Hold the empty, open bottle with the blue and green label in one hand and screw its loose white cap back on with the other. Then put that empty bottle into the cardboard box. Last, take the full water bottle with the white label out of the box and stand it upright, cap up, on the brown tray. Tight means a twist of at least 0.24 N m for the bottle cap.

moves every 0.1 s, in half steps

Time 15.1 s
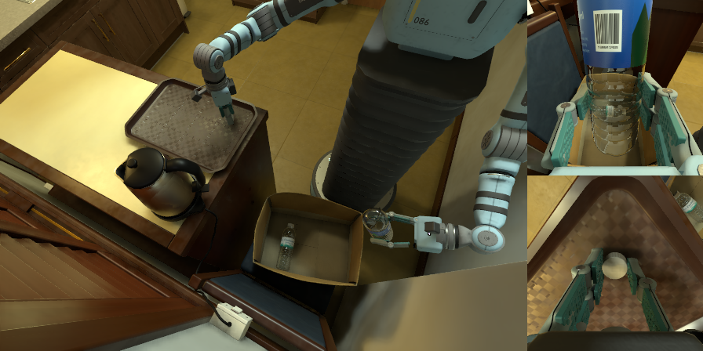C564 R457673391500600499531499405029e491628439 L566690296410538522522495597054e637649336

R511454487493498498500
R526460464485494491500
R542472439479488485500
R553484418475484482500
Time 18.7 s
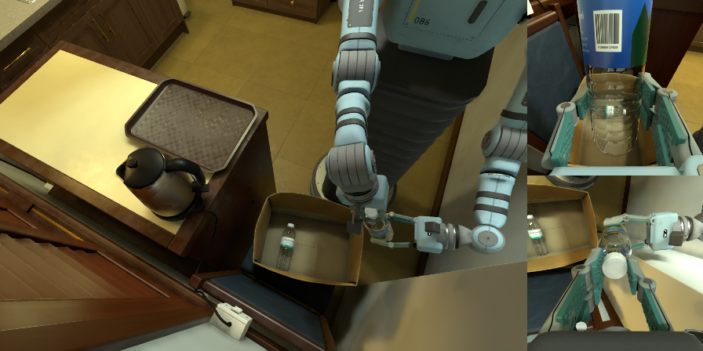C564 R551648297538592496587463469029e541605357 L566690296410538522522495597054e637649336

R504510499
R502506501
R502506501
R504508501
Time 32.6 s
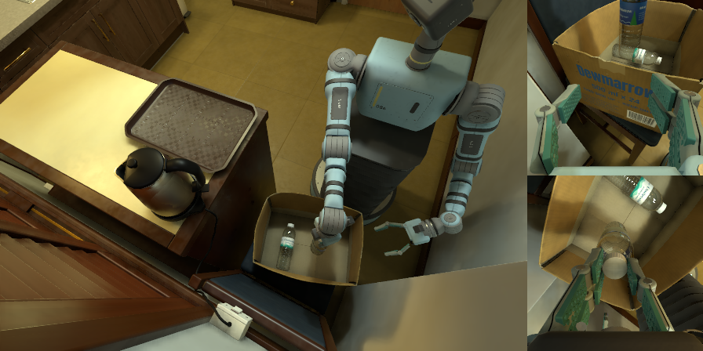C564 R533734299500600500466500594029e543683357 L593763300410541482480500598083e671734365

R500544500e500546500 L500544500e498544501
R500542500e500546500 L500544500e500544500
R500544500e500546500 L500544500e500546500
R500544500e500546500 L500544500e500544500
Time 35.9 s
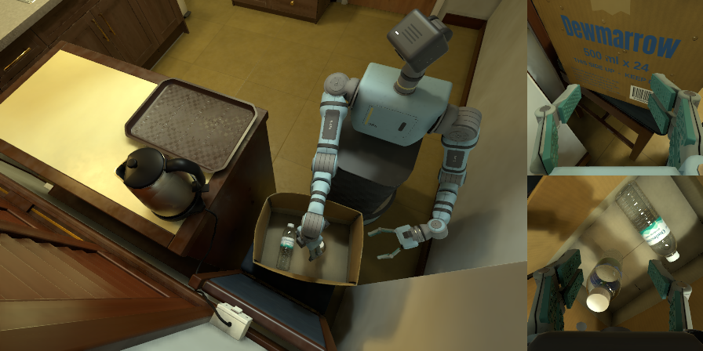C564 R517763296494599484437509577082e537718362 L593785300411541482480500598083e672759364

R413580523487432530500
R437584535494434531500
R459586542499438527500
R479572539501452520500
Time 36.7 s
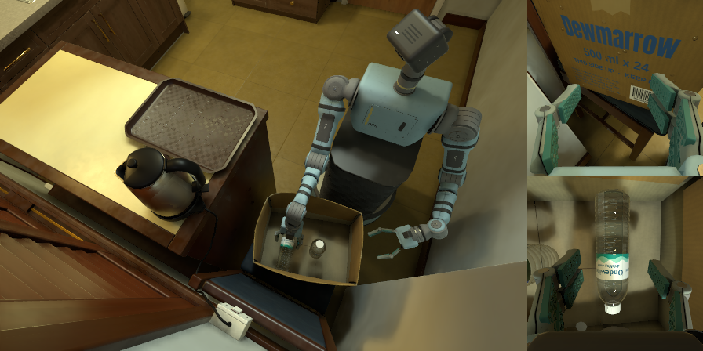C564 R502787307484595472403491523082e535741377 L593785300411541482480500598083e672759364

hold
R501510498
R501524498
R501538496
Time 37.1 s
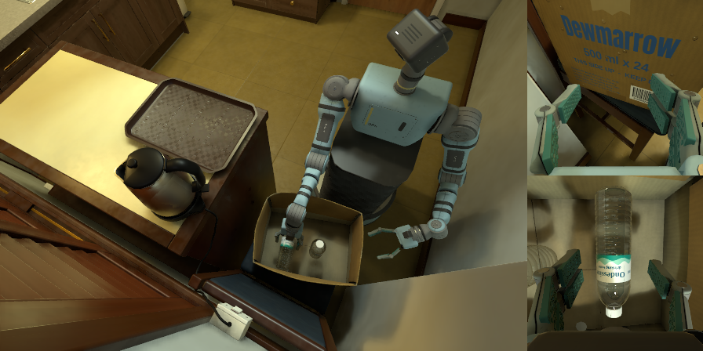C564 R502790306484595472403491523082e535740377 L593785300411541482480500598083e672759364

R499550496
R498556494
R497556495
R495548497
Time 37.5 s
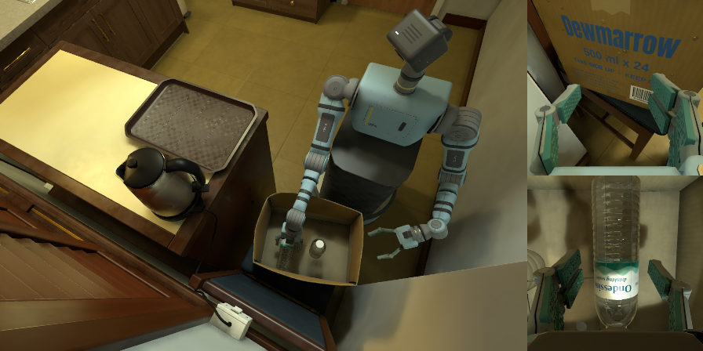C564 R501802305484595473403491524082e534739376 L593785300411541482480500598083e672759364

R496538499
R498526499
R498516501
hold
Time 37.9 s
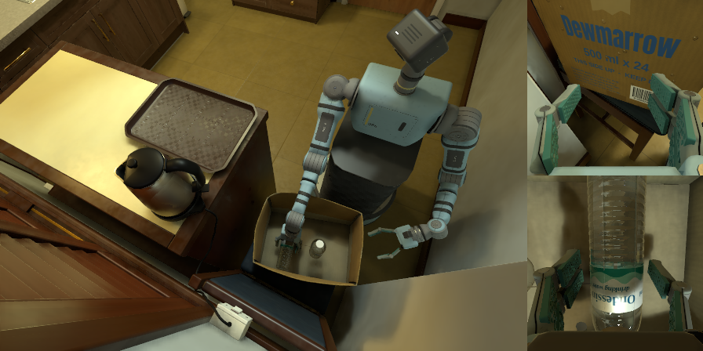C564 R501807305484595472403491524082e532736374 L593785300411541482480500598083e672759364

hold
R500500500
R500500500501500502466
hold
R500500500500500500500
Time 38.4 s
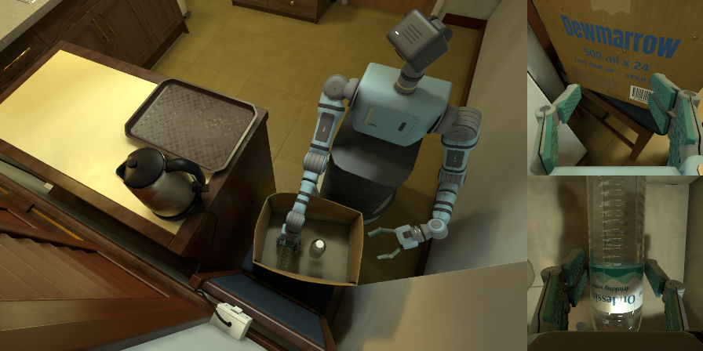C564 R501807305484595472403490524065e532736374 L593785300411541482480500598083e672759364

hold
hold
hold
hold
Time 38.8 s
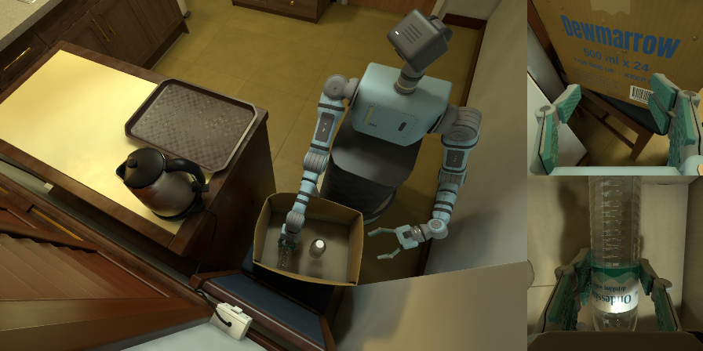C564 R501807305484595472403490523054e532736374 L593785300411541482480500598083e672759364

hold
R500500500
R501494502
R502482506
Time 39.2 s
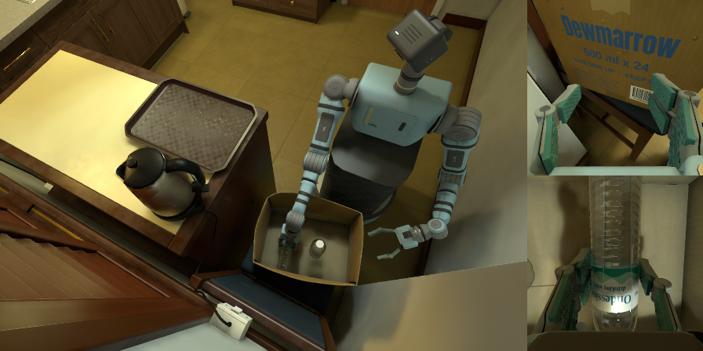C564 R501807305484595472403490523054e533737375 L593785300411541482480500598083e672759364

R504464514
R505454519
R505456519
R504466515
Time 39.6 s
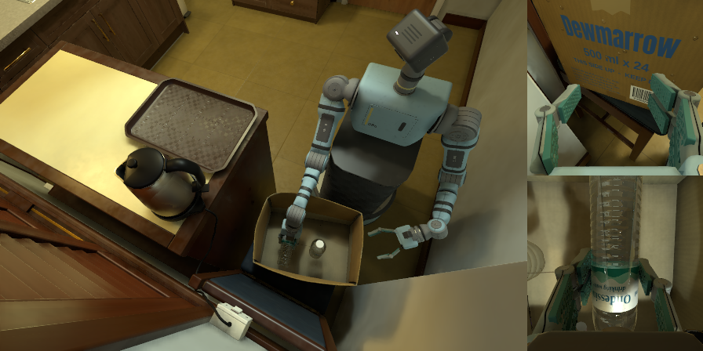C564 R502800308484595472403491523054e535743380 L593785300411541482480500598083e672759364

hold
hold
R500494500
hold
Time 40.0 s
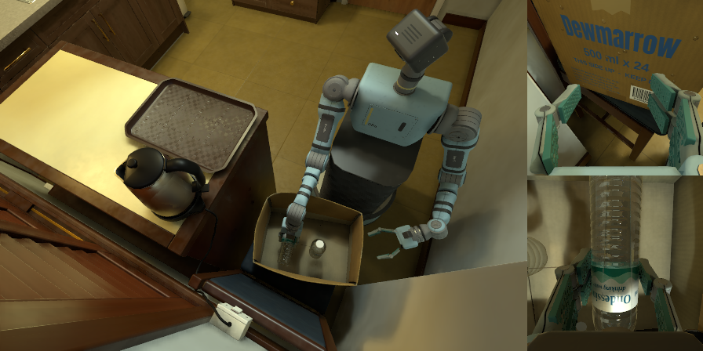C564 R502797310484595473403490524054e536744380 L593785300411541482480500598083e672759364

hold
L500498500
R500492500e500494500 L500494500e498494501
R500482500e500484500 L500484500e498484501
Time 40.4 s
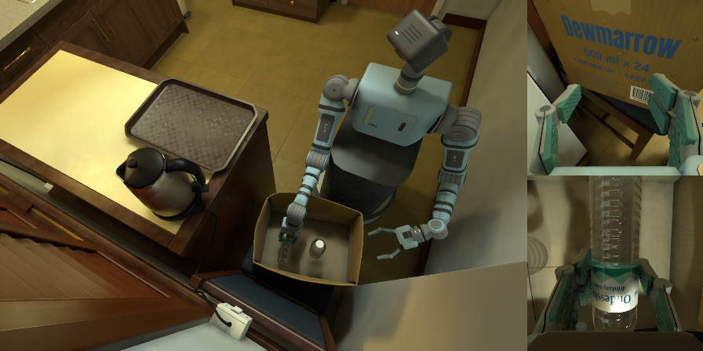C564 R502797310484595473403490524054e536744381 L593784300411541482480500598083e672758364

R500470500e500472500 L501474502e498474501
R500460500e500464500 L501464502e501464502
R500450500e500458500 L501454502e500458500
R500444500e500456500 L500448500e502456499
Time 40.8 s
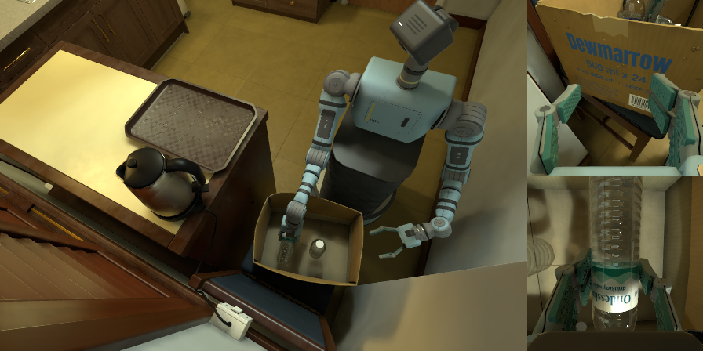C564 R502790310484595473403490524054e536736380 L593777300411541482480500598083e672751364

R502446499e500456500 L500448500e502456499
R502450501e500458500 L501452502e502456499
R501454502e501460502 L501456502e500458500
R501456502e501458502 L500460500e500458500
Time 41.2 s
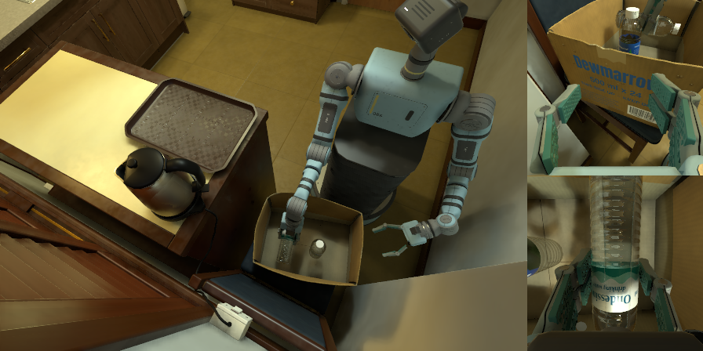C564 R502779309484595472403490524054e536727380 L593766300411541482480500598083e672742364

R500458500e500458500 L500460500e498458501
R500454500e500458500 L500456500e500458500
R500454500e500458500 L502458501e501458502
R501456502e501460502 L502460501e501460502
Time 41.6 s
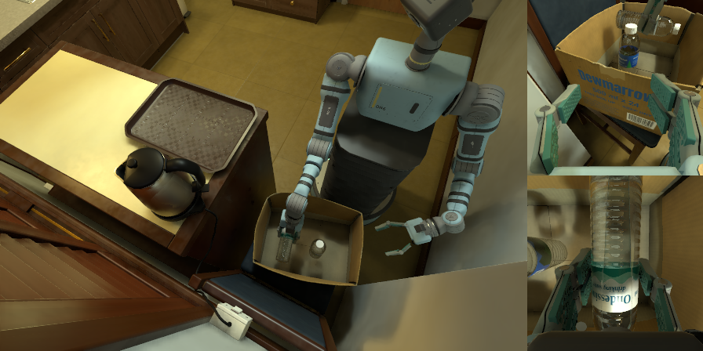C564 R502771309484595472403490524054e536718380 L592758300411541482480500598083e672733364

R501456502e501460502 L501458502e500458500
R501456502e501460502 L500458500e498460501
R500456500e500460500 L500458500e500460500
R502458499e500460500 L501462502e500460500
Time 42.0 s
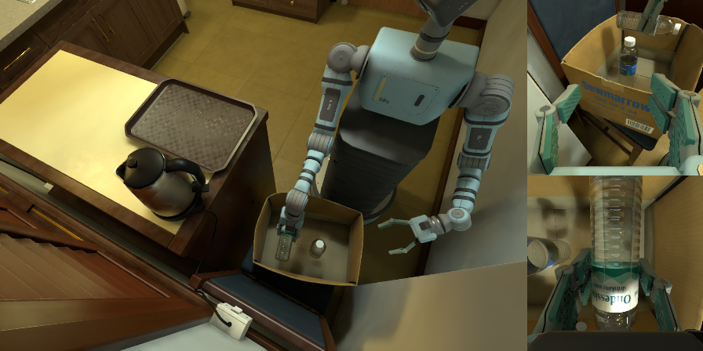C564 R502761310484595472403490524054e536709380 L593749300411541482480500598083e672724364

R502454501e500460500 L501458502e501458502
R501456502e501460502 L501458502e500458500
R501456502e500460500 L500460500e500460500
R500454500e500460500 L500458500e500460500
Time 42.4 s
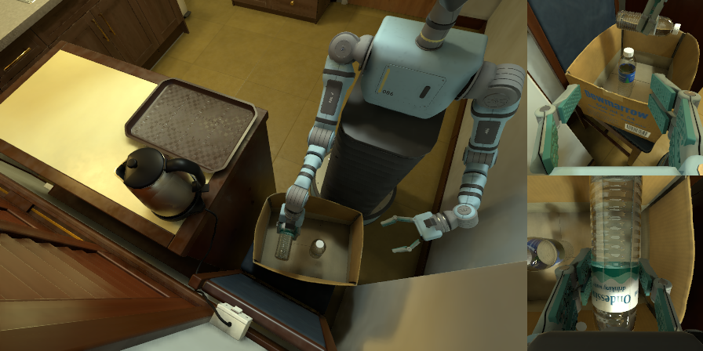C564 R502754310484595472403490524054e536701380 L593741300411541482480500598083e672715364

R500456500e500460500 L501458502e500460500
R500458500e500460500 L502462501e501460502
R501460502e501460502 L502466499e498460501
R502468501e501462502 L500472500e494462502
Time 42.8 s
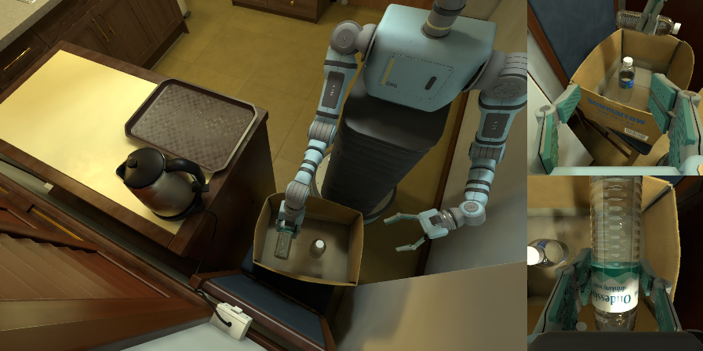C564 R502744309484595472403490524054e536692380 L593732300411541482480500598083e672707364

R502482501e500476500 L501482502e497476503
hold
hold
hold
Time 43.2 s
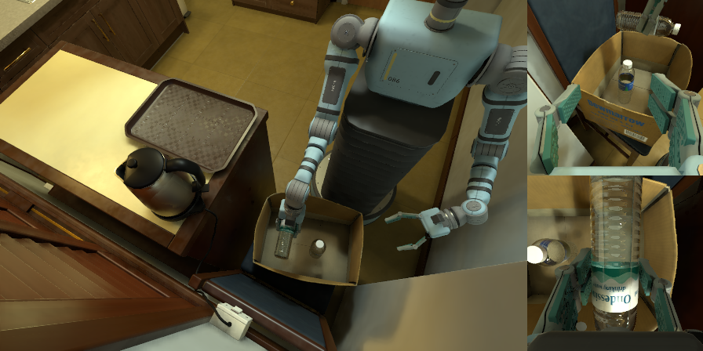C564 R502742310484595473403490523054e536689380 L593730300411541482480500598083e672703365

hold
R489482507502494508500
R477466514506486517500
R462440522514478529500
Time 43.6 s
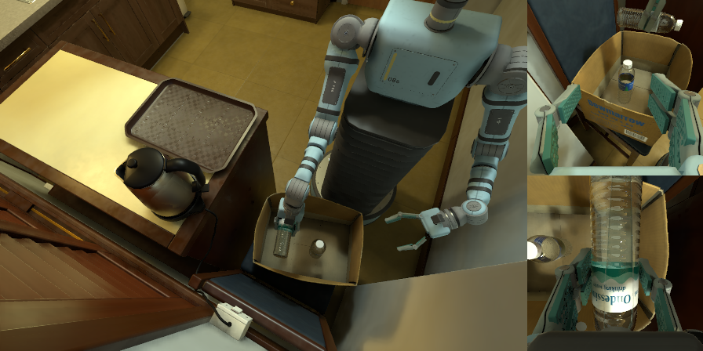C564 R500739311480594474403484518054e536689381 L593730300411541482480500598083e672704364

R451418527518472539500
R445400529519472542500
R447394528517476543500
R449386528517480543500
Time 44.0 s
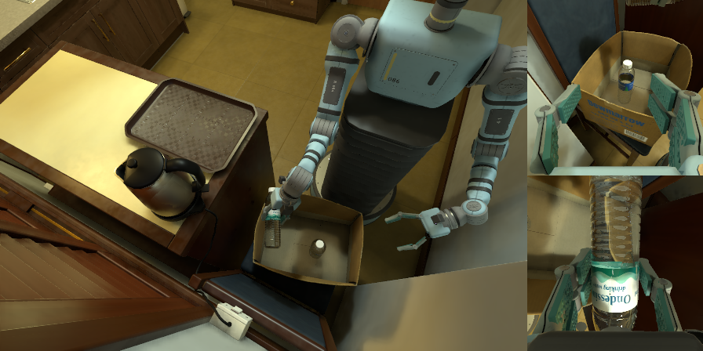C564 R489720317458588479410456495054e537689380 L593730300411541482480500598083e672704364

R456386528516484539500
R460384529516486537500
R461382533516490537500
R465384540517492535500
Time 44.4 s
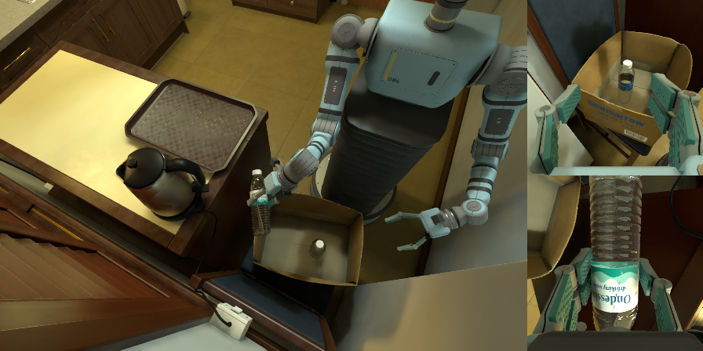C564 R480696323438577484426436479054e537686377 L593730300411541482480500598083e672704364

R468384545519494534500
R470386551521496534500
R469388556523498531500
R471394561526498528500
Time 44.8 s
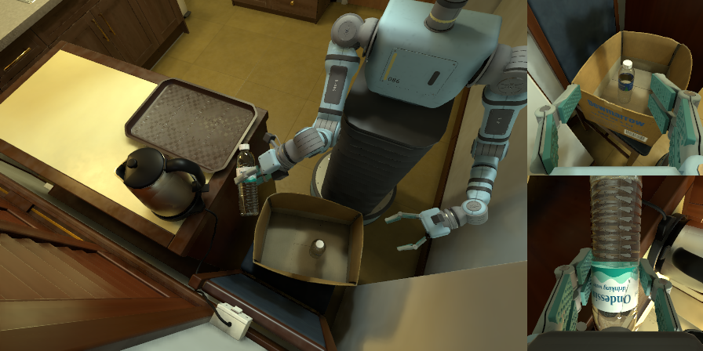C564 R473673333423563491443426465054e536682374 L593730300411541482480500598083e672704364

R469396570530500529500
R466404577536502528500
R463412580545502523500
R454422584555502519500
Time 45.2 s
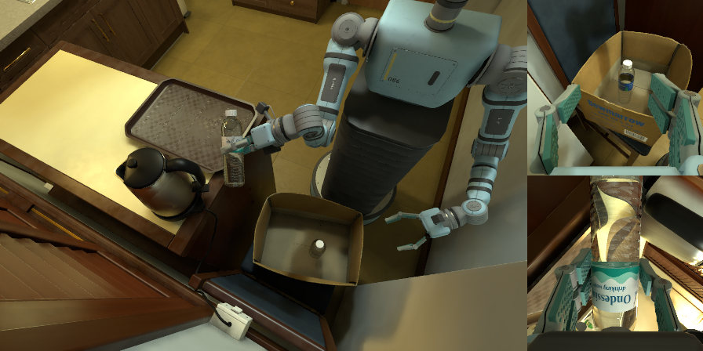C564 R466654349413549505457429444054e531678372 L593730300410541482480500598083e672704364

R446436584562502515500
R434456581568502507500
R428474579573504502500
R425492575571504494500
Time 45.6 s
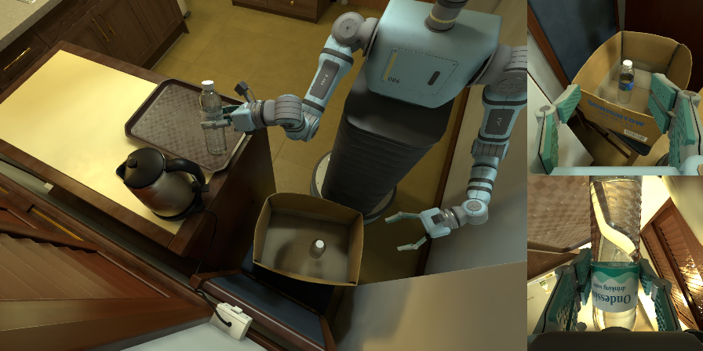C564 R454645364411538525459457419054e516675378 L593730300410541482480500598083e672703364

R430504566562502490500
R447508551547502490500
R468506535531502492500
R486500518515502496500 L502500499
